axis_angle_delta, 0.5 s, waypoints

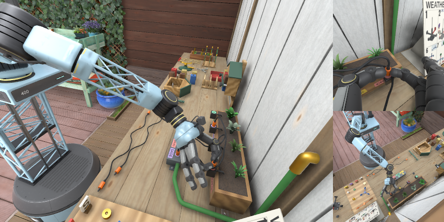R 1086 -113 135, 79 -39 -47, -45 -89 -3, 7, tips 0 -17 159, 30 95 176, 0 14 162, -30 94 176. Camera 1020 -504 586, -23 79 -56, 95 31 5

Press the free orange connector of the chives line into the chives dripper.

position: 0.0 0.0 -0.9; rotation: -0.02 0.98 0.18 0.2; gripper: 0.0; thumb: 0.0 2.4 -1.6; index: 0.0 0.0 0.0; middle: 0.0 -3.7 -3.0; ring: 0.0 -0.1 0.1
